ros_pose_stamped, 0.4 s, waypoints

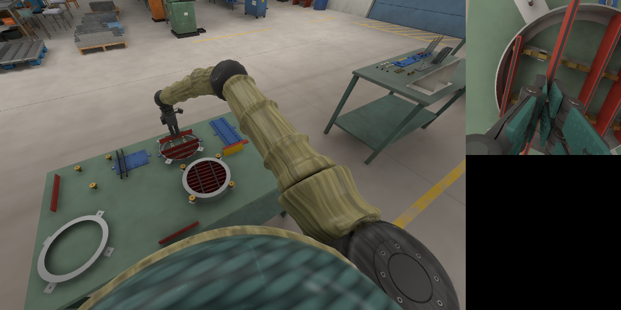R 969 -35 78, 0 0 -100, -100 -9 0, 5. Base. Camera 121 -33 776, 60 -27 -76, -41 -91 0
pose: {position: {x: 0.9688, y: -0.0352, z: 0.0782}, orientation: {x: -0.737, y: 0.676, z: 0.002, w: 0.000}}
gripper: {position: 0.0053}
base: {forward: 0.0000, left: 0.0000, turn_left: 0.000}

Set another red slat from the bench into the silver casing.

pose: {position: {x: 0.9692, y: -0.0341, z: 0.0674}, orientation: {x: -0.740, y: 0.673, z: 0.001, w: -0.004}}
gripper: {position: 0.0000}
base: {forward: 0.0001, left: 0.0000, turn_left: 0.000}
